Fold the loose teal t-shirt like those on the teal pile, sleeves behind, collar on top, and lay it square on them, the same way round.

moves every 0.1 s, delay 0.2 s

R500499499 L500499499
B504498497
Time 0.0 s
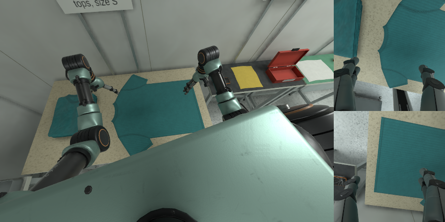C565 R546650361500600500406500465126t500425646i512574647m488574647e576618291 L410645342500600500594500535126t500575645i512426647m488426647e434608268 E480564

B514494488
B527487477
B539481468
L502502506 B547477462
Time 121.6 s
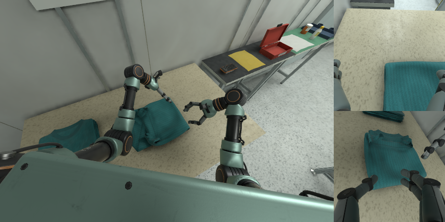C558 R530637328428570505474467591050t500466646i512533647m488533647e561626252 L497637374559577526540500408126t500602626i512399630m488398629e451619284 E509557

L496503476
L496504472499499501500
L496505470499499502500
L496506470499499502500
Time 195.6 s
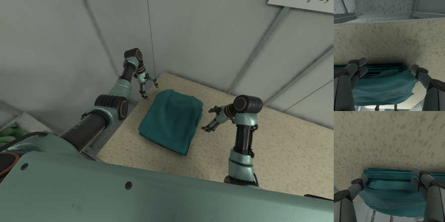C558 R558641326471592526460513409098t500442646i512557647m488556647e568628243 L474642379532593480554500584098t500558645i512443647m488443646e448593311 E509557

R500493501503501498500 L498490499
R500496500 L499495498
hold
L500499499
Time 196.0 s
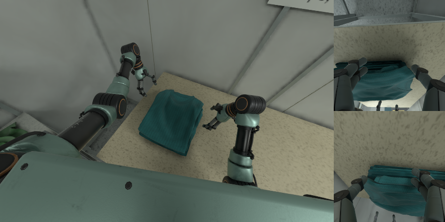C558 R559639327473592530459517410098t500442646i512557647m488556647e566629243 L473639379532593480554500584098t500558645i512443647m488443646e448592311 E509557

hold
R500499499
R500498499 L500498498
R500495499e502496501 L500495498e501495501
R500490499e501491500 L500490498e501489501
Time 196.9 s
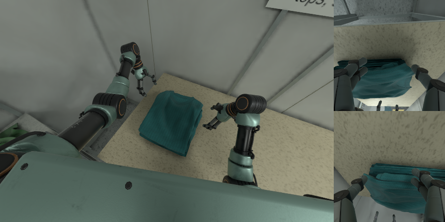C558 R559639327473592530459517410098t500442646i512557647m488556647e566628243 L473639379532593480554500584098t500558645i512443647m488443646e447592311 E509557

R500473499e501478503 L500473499e501475502
R500476499e501478502 L500476499e501476502
R500478499e501479501 L500478499e501476501
R500478499e501479501 L500478498e500477501
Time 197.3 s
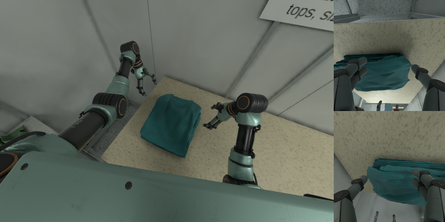C558 R559637327473592530459517410098t500442646i512557647m488556647e567627244 L473637379532593480554500584098t500558645i512443647m488443646e447591312 E509557

R500479499e500479500 L500478498e500477501
R500479499e500479500 L500478498e501476501
R500478499e500478500 L500478499e501476502
R500477499e500478501 L500477499e501475502
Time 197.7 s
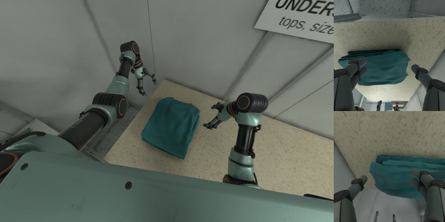C558 R559637327473592530459517410098t500442646i512557647m488556647e566627244 L473637379532593480554500584098t500558645i512443647m488443646e447591311 E509557

R500477499e500478501 L500477499e500476502
R500477499e500478501 L500477498e500476501
R499478499e500478500 L500478498e500476501
R499478499e500478500 L500478498e500476502
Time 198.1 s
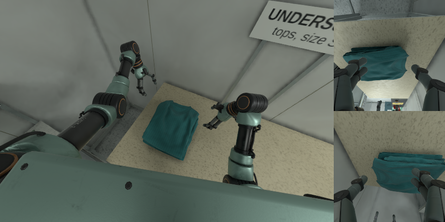C558 R559637327473592530459517410098t500442646i512557647m488556647e567627244 L473637379532593480554500584098t500558645i512443647m488443646e447591311 E509557

R500477499e501479501 L500477498e500476502
R500478499e501479501 L500477499e500476502
R500479499e501480500 L500478499e500477502
R500480499e500479500 L500479499e500477502
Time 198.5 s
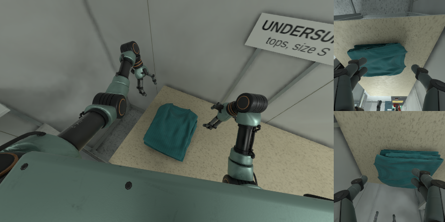C558 R559637327473592530459517410098t500442646i512557647m488556647e566628244 L473637379532593480554500584098t500558645i512443647m488443646e447592311 E509557

R500482499e500480498 L499482498e500477501
R500487499e500482497 L499486498e500480501
R500492498e500490498 L500492498e500487501
L500498498
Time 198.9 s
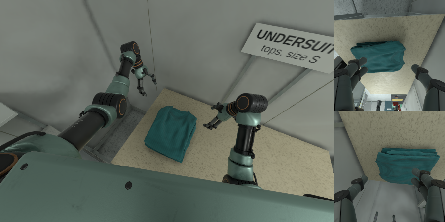C558 R559639327473592530459517410098t500442646i512557647m488556647e566629243 L473639379532593480554500584098t500558645i512443647m488443646e447592311 E509557

hold
R500499500
hold
hold
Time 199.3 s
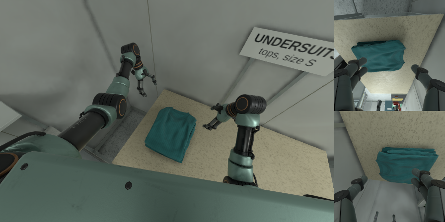C558 R559639327473592529459517410098t500442646i512557647m488556647e566629243 L473639379532593480554500584098t500558645i512443647m488443646e447592311 E509557

hold
hold
hold
hold
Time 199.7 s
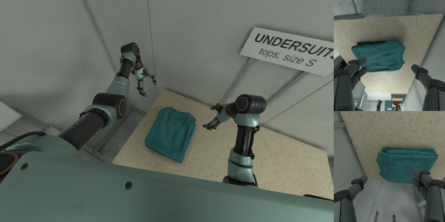C558 R559639327473592530459517410098t500442646i512557647m488556647e566629243 L473639379532593480554500584098t500558645i512443647m488443646e447592311 E509557

hold
hold
hold
hold
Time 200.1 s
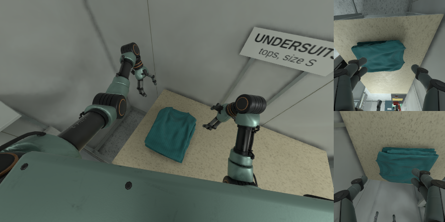C558 R559639327473592530459517410098t500442646i512557647m488556647e566629243 L473639379532593480554500584098t500558645i512443647m488443646e447592311 E509557

done
